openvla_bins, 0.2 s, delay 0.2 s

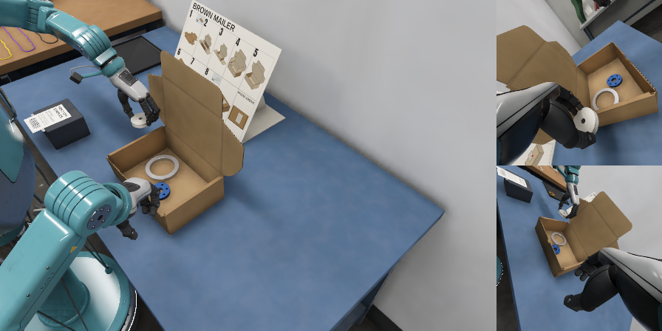R -207 107 717, 0 68 73, 30 -70 65, 43, tips 15 18 125, 21 76 125, 4 76 125. L -297 -132 1037, 2 69 72, -91 -29 30, 46, tips 15 -13 124, 21 -75 125, 4 -74 125. Base. Camera 1597, 0 -68 -73

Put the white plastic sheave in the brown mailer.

128 128 128 128 128 128 114 128 128 128 128 128 128 128 128 128 155 150 111 129 133 132 81 128 128 128 128 128 128 128 128 128 128 128 128
